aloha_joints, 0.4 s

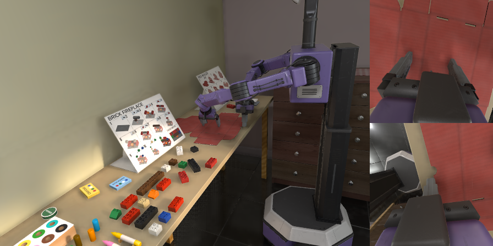R joints 73 32 79 114 -89 -78 28, 374 -10 15, 3 22 -98, 98 -18 -1, 0. L joints 79 19 77 62 -45 -63 -49, 580 10 20, -4 -51 -86, -100 9 0, 93. Torso joints 739. Base. Camera 167 1484 624, 35 -87 -36, -94 -33 -10
[1.374, 0.330, 1.337, 1.074, -0.783, -1.094, -0.850, 0.99, 1.281, 0.564, 1.384, 1.991, -1.562, -1.356, 0.481, 0.00, 0.739, 0.000, 0.000, 0.000]

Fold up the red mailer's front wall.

[1.352, 0.315, 1.330, 1.052, -0.795, -1.079, -0.868, 1.00, 1.194, 0.767, 1.469, 2.044, -1.591, -1.028, 0.050, 0.00, 0.738, 0.000, 0.000, 0.000]
